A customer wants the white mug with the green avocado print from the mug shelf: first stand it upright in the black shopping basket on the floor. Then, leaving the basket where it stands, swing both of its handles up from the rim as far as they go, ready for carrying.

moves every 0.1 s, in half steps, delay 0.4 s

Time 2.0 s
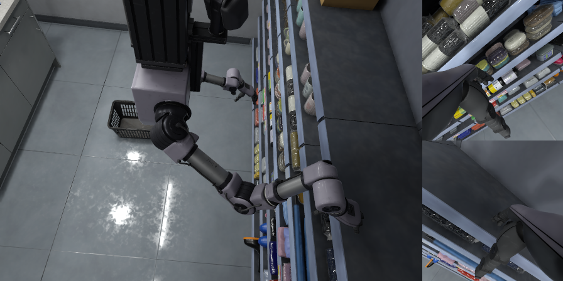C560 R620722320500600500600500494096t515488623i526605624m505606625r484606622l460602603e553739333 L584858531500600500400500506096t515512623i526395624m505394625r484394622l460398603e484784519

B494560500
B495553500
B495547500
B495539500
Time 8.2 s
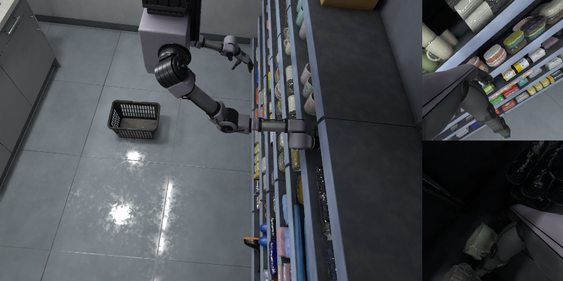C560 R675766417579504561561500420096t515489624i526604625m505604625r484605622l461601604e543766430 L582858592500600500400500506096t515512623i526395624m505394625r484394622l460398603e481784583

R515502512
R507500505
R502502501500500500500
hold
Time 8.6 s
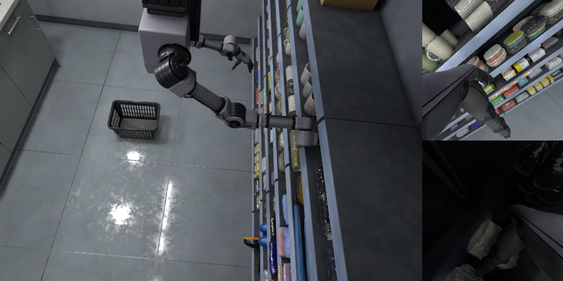C560 R682766421580504560560501420096t515489624i526604625m505604625r484605622l461601604e550759432 L581858592500600500400500506096t515512623i526395624m505394625r484394622l460398603e481784583

hold
Rt500502501i500495501m500498500r500498500
Rt500505501i499492501m500495500r500495500l501498501
Rt500508501i499489501m500492500r501492500l501495503
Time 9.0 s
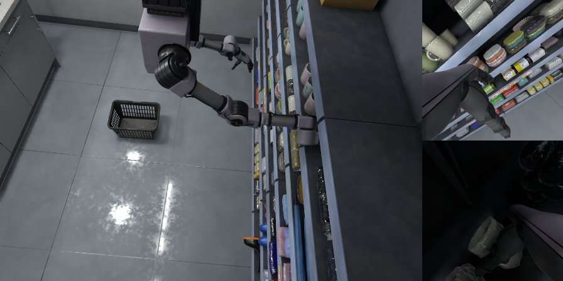C560 R684766422580504560560500420096t515489624i526604625m505604625r484605622l461601604e552756433 L581858592500600500400500506096t515512623i526395624m505394625r484394622l460398603e481784583

Rt500510500i499490500m500490500r501490500l502493503
Rt500510500i499490500m500489500r501490500l501494503
Rt500510500i500496500m500489500r501489500l501494502
Rt500499500i500501500m500495500r500495500l501495502
Rt500502500i500499500m500501500r500495500l501495501
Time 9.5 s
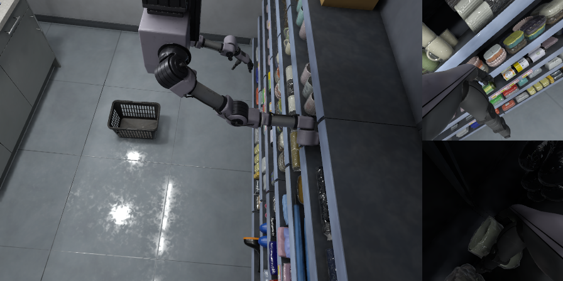C560 R684766422580504560560500420088t515495625i525596626m505599625r484600622l461599605e552756433 L581858592500600500400500506096t515512623i526395624m505394625r484394622l460398603e481784583

Rt501518500i499491500m500497500l501495501
Rt502534497i499483499m500493499
R496498499t502544494i498478499m500488499r500494500
R482496496t502542494
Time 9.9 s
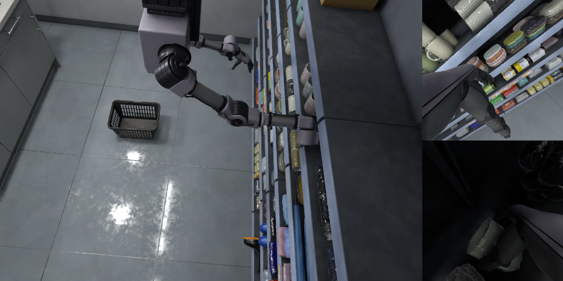C560 R684766422580504560560500420074t515501624i525591626m505589625r486587622l463590609e552756433 L581858592500600500400500506096t515512623i526395624m505394625r484394622l460398603e481784583

R464496493t503540494i498477499m500487499l500498500
R446498495t504538494
R432498499i498478498m500488498
R423498500
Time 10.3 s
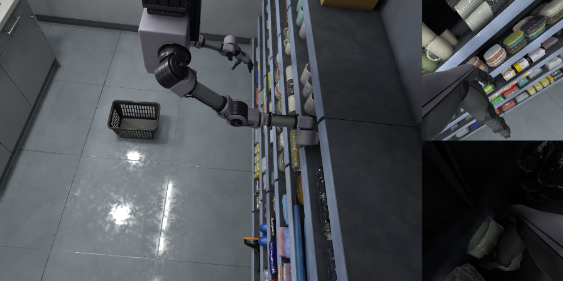C560 R683766422580504560560500420071t514504624i524590625m505589625r486587622l464585610e552757433 L581858592500600500400500506096t515512623i526395624m505394625r484394622l460398603e481784583

R423498502t504537495i498479499
R425498502
R429500502t504535496i499481499m500490499r500495500
R441500500t504534496i499482499
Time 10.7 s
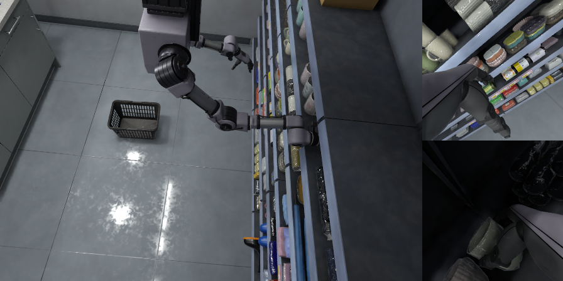C560 R671766421580505560560501420070t514503624i524589625m505588625r486586622l464583610e542768433 L581858592500600500400500506096t515512623i526395624m505394625r484394622l460398603e481784583

R455502501m500491499
R466502500t503533496
R470504500
R481502499
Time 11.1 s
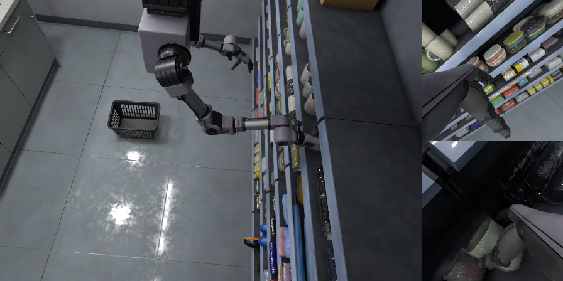C560 R656766421580505560560501420071t515503625i524589625m505588625r486586622l464583610e527779434 L581858592500600500400500506096t515512623i526395624m505394625r484394622l460398603e481784584

R494500500
hold
hold
Rt501525499i499487500m500493500r500497500
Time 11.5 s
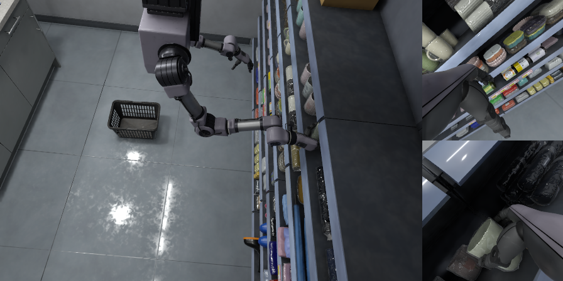C560 R649766421580505560560500420071t515503625i524589625m505588625r486586622l464583610e519783433 L581858592500600500400500506096t515512623i526395624m505394625r484394622l460398603e481784583

R500498500499500502500t500508500i500495500m500498500r500499500
R500498500497500503500t500499500i500501500m500501500r500501500
R500498500497500503500l500501500
R500498500496500505500i500501500m500501500r500501500l500502500
R500494500492500510500t501500500i500501500m500501500r500501500
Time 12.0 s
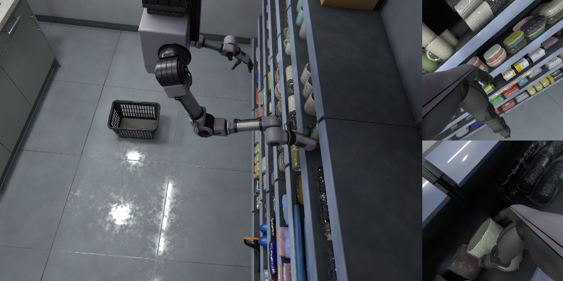C560 R648766421580504560560500420071t515503625i524590625m505588626r486586622l464583610e519783433 L581858592500600500400500506096t515512623i526395624m505394625r484394622l460398603e481784583

R499490497487500517500t501498500i500503500m500503500r500503500l500500501
R499486497484500522500t500494500i501507500m500507500r499509500l498507498
R498486499480500525500t500492500i501508500m500510500r499512500l497512496
R500484500480500527500t500493500i501507500m500510500r499511500l498510496
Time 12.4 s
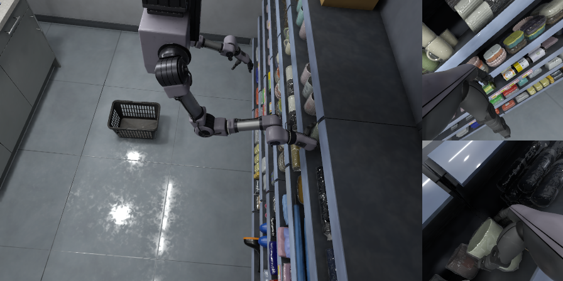C560 R648766421579509560560500420075t515500624i525591625m505590625r486587622l464585610e519783433 L581858592500600500400500506096t515512623i526395624m505394625r484394622l460398603e481784583

R500486500480500525500i500504500r499507500
R500488500481498523500t500499500l499505498
R498492499487498519500
R500492500491500514500
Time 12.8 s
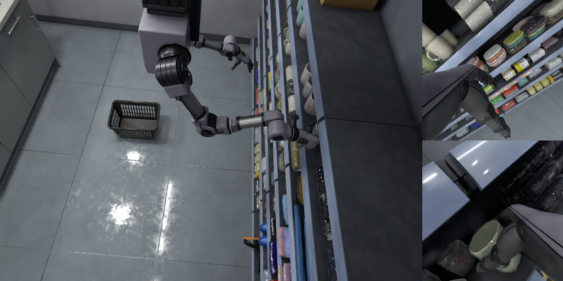C560 R648764420577529558560500420091t515493624i525600625m505598626r485598622l462592608e522782433 L581858592500600500400500506096t515512623i526395624m505394625r484394622l460398603e481784583

hold
hold
hold
hold
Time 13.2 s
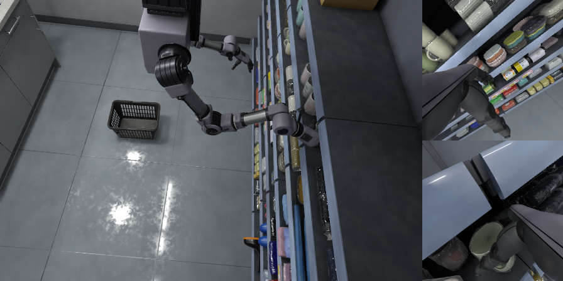C560 R647763420571546554561500420096t515491624i526602625m505603626r484602622l461599605e527779433 L581858592500600500400500506096t515512623i526395624m505394625r484394622l460398603e481784583

Rt500502500i500498500m500499500l500498501
Rt500506500i499495500m500495500r500496499l501495502
Rt500509500i499492500m500492500r501493499l502493503
Rt499510500i499490500m500490500r501490500l502492503
Rt499510500i499490500m500490500r501490500l502492502
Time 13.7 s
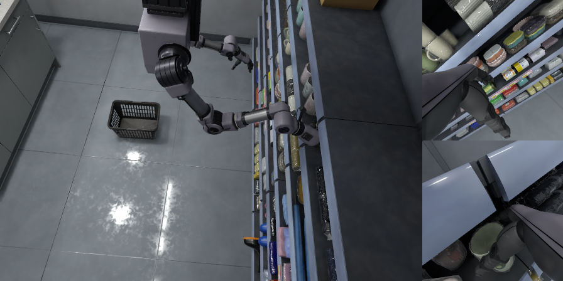C560 R648762420570548553560500420096t515491624i526602625m505603626r484603622l461598605e529778434 L581858592500600500400500506096t515512623i526395624m505394625r484394622l460398603e481784583

Rt500501500i500499500m500495500r501494500l501495501
Ri500502500m500495500r500495500
Rt501517501i499492501m500497500r500496500
Rt502534497i499483500m500493499
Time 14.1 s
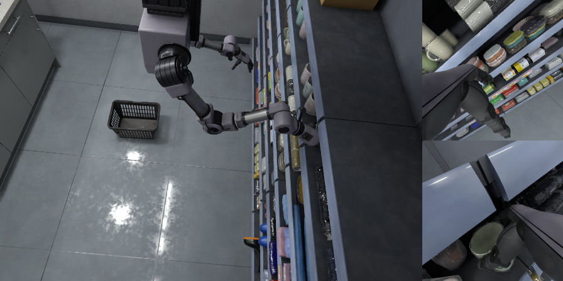C560 R648762420570548553560500420078t515500624i525593625m505593626r485594622l463590609e528778434 L581858592500600500400500506096t515512623i526395624m505394625r484394622l460398603e481784583

Rt502546493i498477499m500490499
R496498499t503543493i498477499m500488499 L498500499
R484492498i498475499m500486499r500494500 L491498495500506500500
R467486496 L481496489501512503500
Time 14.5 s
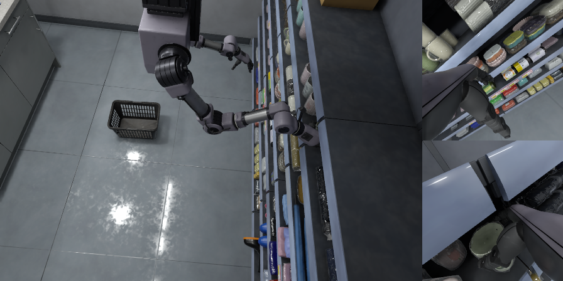C560 R648762420570548553560500420074t515502625i525592626m505590626r486587622l464586609e528778434 L581858592500600500400500506096t515512623i526395624m505394625r484394622l460398603e481784583

R449488494500498500500 L472494483502518505500
R433494490500494500500 L466492477502522505500
R417498489500486500500 L462490475503524503500
R403498490500476500500 L460490475501526504500
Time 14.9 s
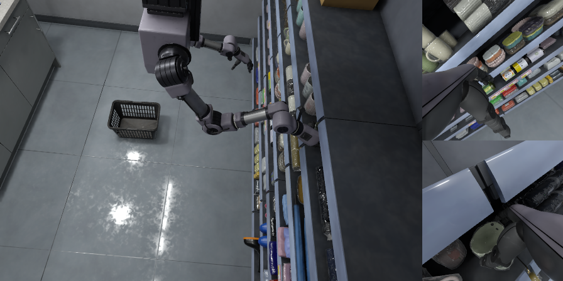C560 R645761420570548553560500420072t514504625i525592625m505591625r486586622l464586609e528779434 L580858592500600500400500508096t515512623i526395624m505394625r484394622l460398603e481784584

R394500498500470500500 L459488472501526504500
R390506504500468500500 L459486472501528504500
R395520519500470500500t505542492 L457488472501526504500
R402534534500470500500 L462486471501526504500
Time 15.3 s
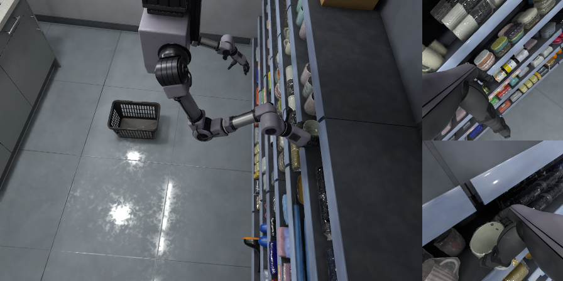C560 R630760418567548557565500424072t514504625i525592625m505591626r486586622l464586609e517783427 L573856587497600503403497524096t515512623i526395624m505394625r484394622l460398603e475783585

R409544545502472501500 L462484471499528502500
R414550549502474501500 L462484471499528502500
R421552554500474500500t505540493i498477499m500487498 L461484473499526502500
R420554556500474500500t505538494i498478499m500488498 L462482471497526501500
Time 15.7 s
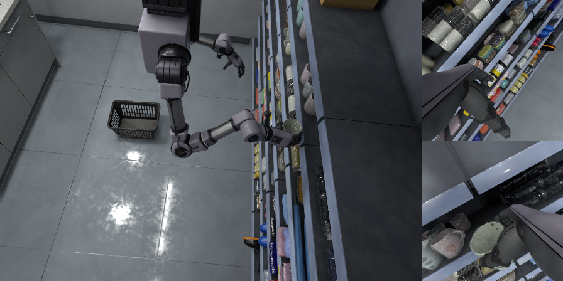C560 R608763421553548569579499439072t514504625i525592625m505591626r486586622l464586609e494783406 L564853581495600504410494542096t515512623i526395624m505394625r484394622l460398603e469780588

R420554556502474501500t504537495m500488499 L460484470497526501500
R418554555502476501500t503536495i498479499m500489499r500497500 L462482471497526501500
R419554553500476500500t503535495 L462482469496526501500
R421554554500476500500i498480500 L464480472496528501500
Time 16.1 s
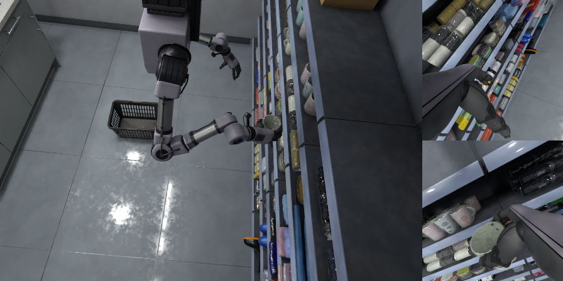C560 R590773432540549578589499455072t515504625i525592625m505591625r486585622l464586609e473781400 L556850575495600505420493559096t515512623i526395624m505394625r484394622l460398603e464778589

R420554556500474500500t502534496m500490499 L462478471496528501500
R421552554500474500500t502533496i499481500 L462478471496526499500
R418554555502474501500 L460478468494526498500
R420554556502476501500 L460478470494526500500
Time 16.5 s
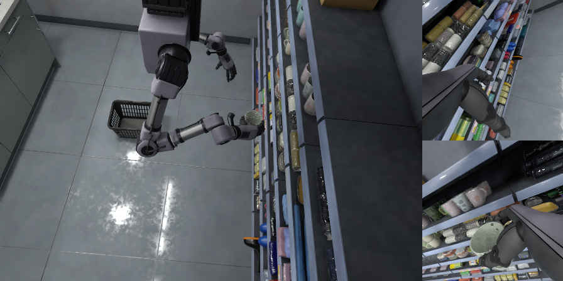C560 R572784444526549583596500471072t516504625i525592625m505591625r486585622l464586609e457778403 L548846569496600504433494574096t515512623i526395624m505394625r484394622l460398603e459775591

R420554556499476502500 L464476472494526500500
R420554556499476502500 L464476472494526498500
R421554554500476500500 L462476471494526498500
R421554554500476500500 L462474471492526497500
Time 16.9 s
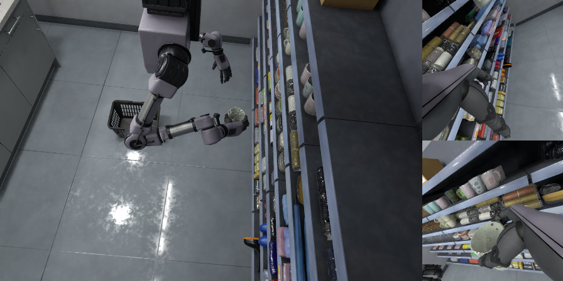C560 R555795455511548587599500488073t515504625i525592625m505591625r486585622l464586609e445776409 L540841562497600502448497585096t515512623i526395624m505394625r484394622l460398603e454771593

R420554556500474500500 L462474471492526497500
R422554557500474500500 L463474474492524497500
R422554555499476502500 L467476475492522497500
R427550554499478502500 L472480479494520498500
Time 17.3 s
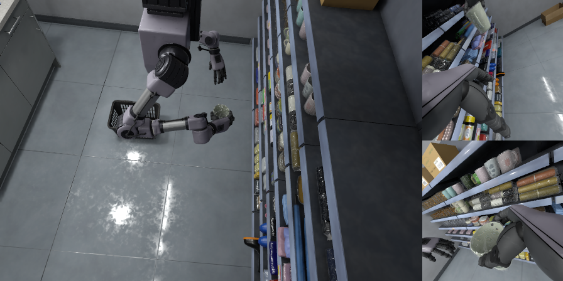C560 R538806467496549587600500504073t515504625i525592625m505591625r486585622l464586609e435774421 L532836556499600499466501594096t515512623i526395624m505394625r484394622l460398603e451768595

R442540541500482500500 L478486484494514498500
R461526526500486500500 L487490489496510499500
R480514514 L493494495
hold
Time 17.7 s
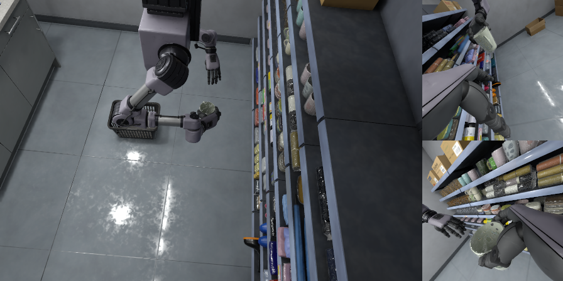C560 R521817478482549585598500521073t515504625i525592625m505591625r486585622l464586609e429772435 L525831551501600494482506598096t515512623i526395624m505394625r484394622l460398603e448765597

hold
hold
hold
hold
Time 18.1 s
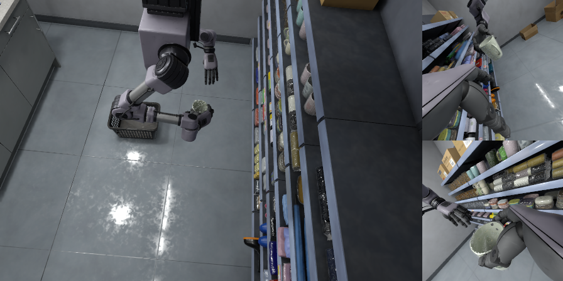C560 R513822483475549584596500529073t515504625i525592625m505591625r486585622l464586609e427771444 L522829548502600492489508599096t515512623i526395624m505394625r484394622l460398603e446764597

B500501501
B499504506
B498508513
Rt501533496 B497514520
B497519527
B496523533
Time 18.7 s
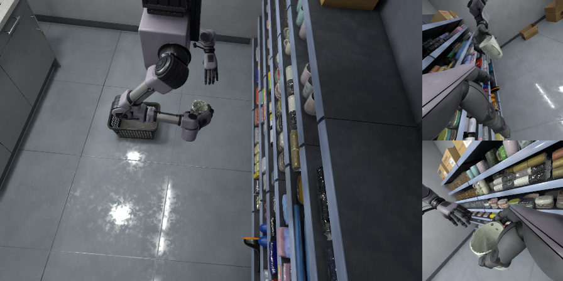C560 R514822483475549583596500529073t515504625i525592625m505591625r486585622l464586609e428771444 L522829549502600492488508599096t515512623i526395624m505394625r484394622l460398603e446763597

B494528541
B493532546
B492536552
B491539557
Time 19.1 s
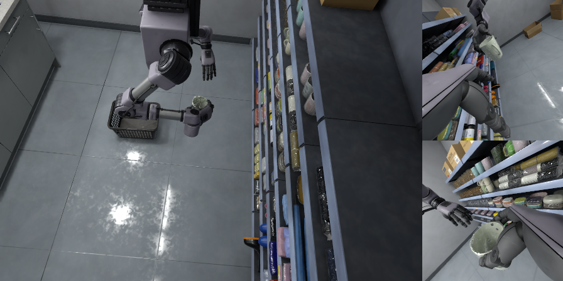C560 R513822492470549582594500535073t514504625i525592625m505591625r486585622l464586609e430771447 L518829558502600492482508598096t515512623i526395624m505394625r484394622l460398603e440764600

B490543562
B489546567
L500500500 B488550572
B487553577
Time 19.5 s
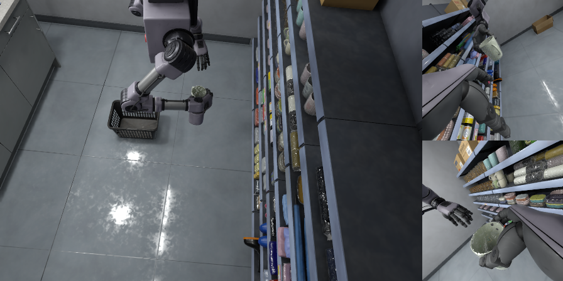C560 R511822511458549577588500548073t514504624i525592625m505591625r486585622l464586609e434771454 L506829577503600492468508594096t515512623i526395624m505394625r484394622l460398603e425763608

B486555580
Rt504533496i499480500r500496500 B486555581
B485558585
B485558585
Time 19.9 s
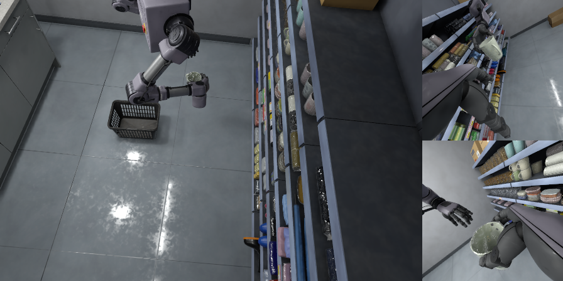C560 R503822537444549567577500564073t514504624i525592625m505591625r486586622l464586609e439771466 L486829601505600493450508586096t515512623i526395624m505394625r484394622l460398603e400763615

B485560588
B485560589
B484560589
B484561589
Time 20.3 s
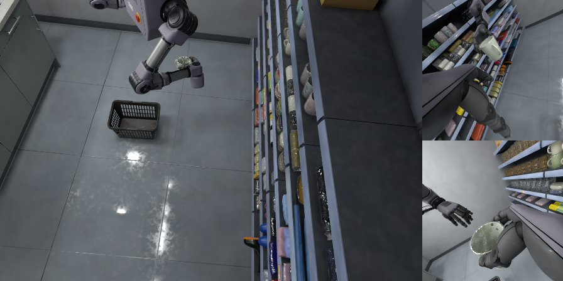C560 R487822566430549552559500580073t515504625i525592625m505591625r486585622l464586609e442771481 L455829623506600494431509572096t515512623i526395624m505394625r484394622l460398603e369763617

B484561588
B485558585
B486556583
B487554579
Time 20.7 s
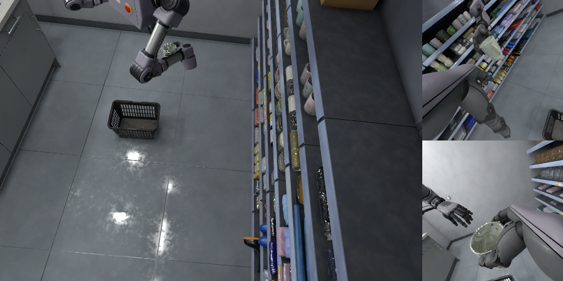C560 R463822592419549532537500593073t515504625i525592625m505591625r486585622l464586609e441771498 L417829639508600496415509552096t515512623i526395624m505394625r484394622l460398603e336763611

B487553577
B487552575
B488549570
B490545565
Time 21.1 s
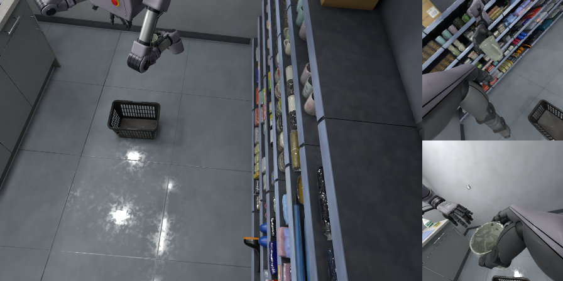C560 R434822610413549511513500599073t515504625i525592625m505591625r486585622l464586609e435771513 L378829644508600498405508530096t515512623i526395624m505394625r484394622l460398603e306763597

B491542561
B491538556
B492534551
B493530544
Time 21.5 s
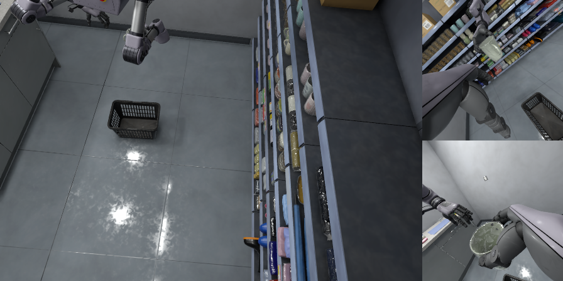C560 R406822619413549493492500600073t515504625i525592625m505591625r486585622l464586609e428771526 L344829641508600500401508509096t515512623i526395624m505394625r484394622l460398603e283763579

B495526537
B496522531
B497517524
B498512517
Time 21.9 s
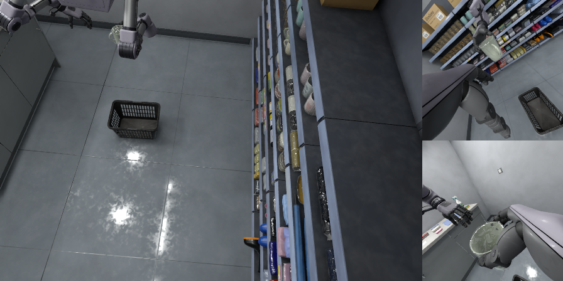C560 R385822622415549479476500597073t515504625i525592625m505591625r486585622l464586609e420771534 L320829634508600501401508493096t515512623i526395624m505394625r484394622l460398603e269763562

B499507510
hold
hold
hold
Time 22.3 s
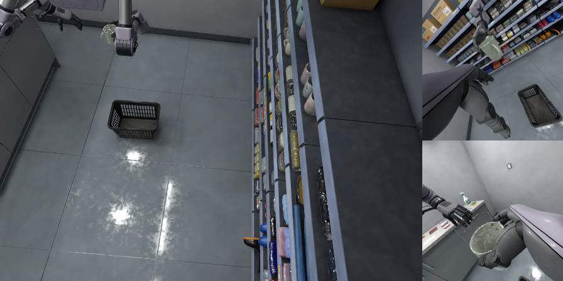C560 R373822622417549472468500595073t515504625i525592625m505591625r486585622l464586609e416771538 L307829629508600502402508485096t515512623i526395624m505394625r484394622l460398603e262764552

hold
hold
hold
R500504500 L500504500
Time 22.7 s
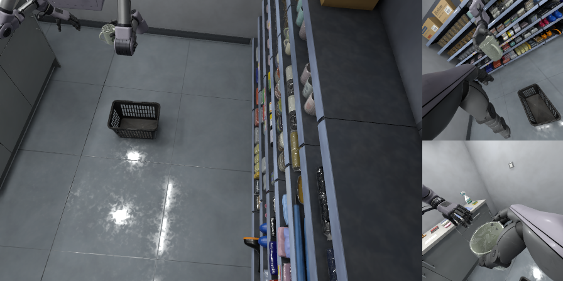C560 R372822622418549471467500594073t515504625i525592625m505591625r486585622l464586609e415771538 L306829628508600502402508484096t515512623i526395624m505394625r484394622l460398603e261764550

R500510500t502533496i499480500e500510500 L500510500e500510500
R500518500e500520500 L500518500e498520499
R500524500e501528498 L500524500e496526501
R500530500e500532500 L500530500e498530499
R500536500e500538500 L500536500e500536500
R500542500e500542500 L500544500e502542501
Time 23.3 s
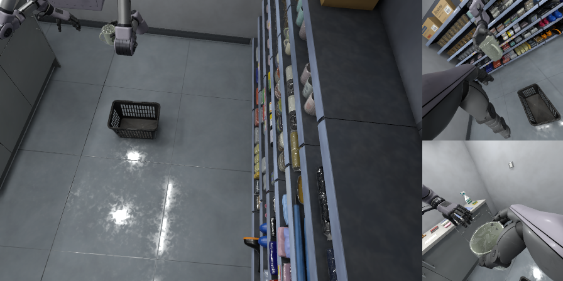C560 R372823622418549471467500594073t515504625i525592625m505591625r486585622l464586609e415771538 L306830628508600502402508484096t515512623i526395624m505394625r484394622l460398603e262764550

R500548500e501544503 L500550500e506548500
R500554500e501546503 L500554500e511550500
R500550500e501544503 L500550500e507548498
R500544500e500544500 L500544500e502544501
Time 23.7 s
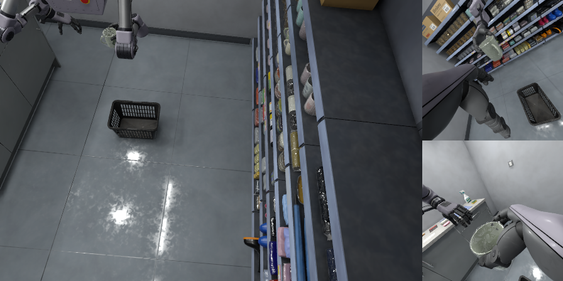C560 R372829622418549471467500594073t515504625i525592625m505591625r486585622l464586609e415778538 L306837628508600502402508484096t515512623i526395624m505394625r484394622l460398603e261771550

R500538500e500542500 L500538500e498540499
R500540500e500542500 L500540500e500542500
R500542500e500542500 L500542500e500544500
R500544500e500542500 L500544500e502544501
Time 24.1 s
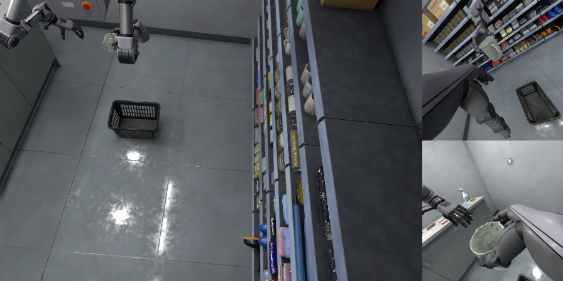C560 R372840622418549471467500594073t515504625i525592625m505591625r486585622l464586609e415787539 L306848628508600502402508484096t515512623i526395624m505394625r484394622l460398603e263781550

R500542500e500542500 L500542500e500542500
R500542500e500542500 L500542500e500542500
R500542500e500542500 L500542500e500542500
R500540500e500542500 L500540500e500542500
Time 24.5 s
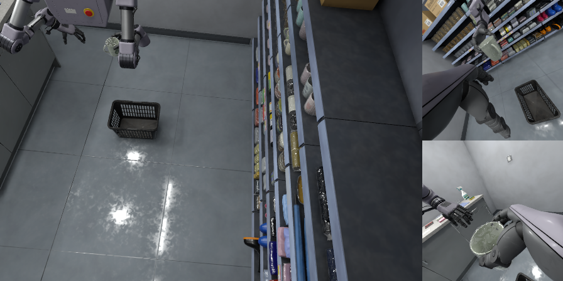C560 R372849622418549471467500594073t515504625i525592625m505591625r486585622l464586609e415796539 L306856628508600502402508484096t515512623i526395624m505394625r484394622l460398603e263790550

R500538500e501542498 L500540500e497542501
R500542500e500542500 L500542500e500544500
R500544500e500544500 L500544500e500544500
R502542501e500542500 L500542500e498542499
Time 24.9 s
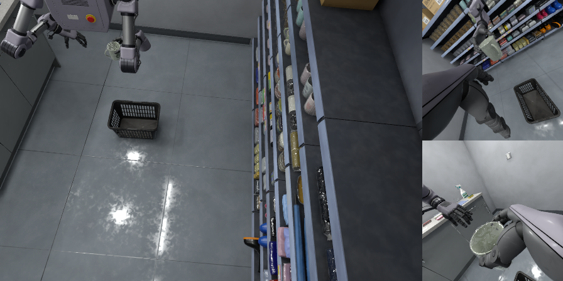C560 R372858622418549471467500594073t515504625i525592625m505591625r486585622l464586609e415805539 L306865628508600502402508484096t515512623i526395624m505394625r484394622l460398603e263799550

R500544500e502542501 L500544500e502544501
R500544500e500542500 L500544500e502544501
R500542500e500542500 L500542500e500542500
R500540500e500542500 L500540500e497542501
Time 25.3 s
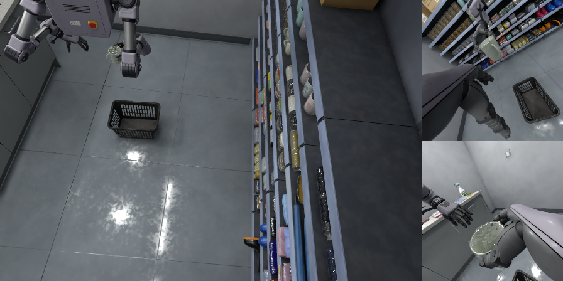C560 R372867622418549471467500594073t515504625i525592625m505591625r486585622l464586609e415814539 L306874628508600502402508484096t515512623i526395624m505394625r484394622l460398603e263808550

R500540500e501542498 L500540500e497542501
R500544500e500544500 L500544500e500544500
R500542500e500544500 L500544500e500544500
R500544500e500544500 L500544500e500544500
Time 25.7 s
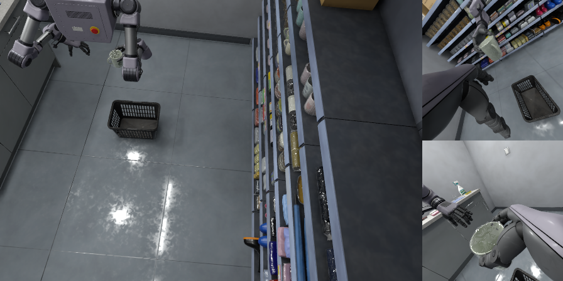C560 R372876622418549471467500594073t515504625i525592625m505591625r486585622l464586609e415823539 L306883628508600502402508484096t515512623i526395624m505394625r484394622l460398603e263817550

R500542500e500544500 L500542500e497544501
R500544500e500544500 L500542500e500544500
R500544500e500544500 L500544500e502544501
R500544500e500542500 L500544500e502544501
